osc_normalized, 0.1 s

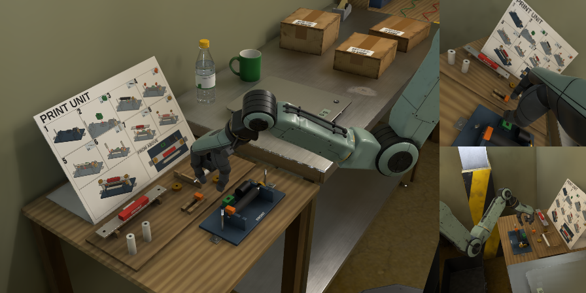R 639 -114 60, -1 1 -100, 64 -77 -1, 19, tips 19 29 149, 20 82 150, 8 52 90, -13 48 80. Base. Camera 815 840 813, -17 -81 -56, -98 22 -2

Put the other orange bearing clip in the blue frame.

[0.048, -0.071, -0.039, 0.002, 0.000, -0.005, 0.67, 0.000, 0.000, 0.000, 0.000, 0.000, 0.000, 0.000, 0.000, 0.000, 0.000, 0.000, 0.000, 0.000, 0.000, 0.000]
